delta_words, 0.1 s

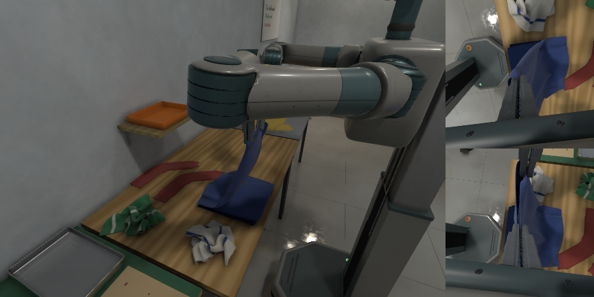R 144 352 831, -17 90 -40, -89 4 45, 4. L 87 354 714, 6 100 7, -91 3 42, 3. Base. Camera 1479, 0 48 88, 100 1 0

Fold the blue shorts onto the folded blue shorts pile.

R right 17 down 19 near 7 tipnear 1 tipright 3 close 2 L right 17 down 20 near 8 tipnear 1 tipright 3 close 3 B500500500
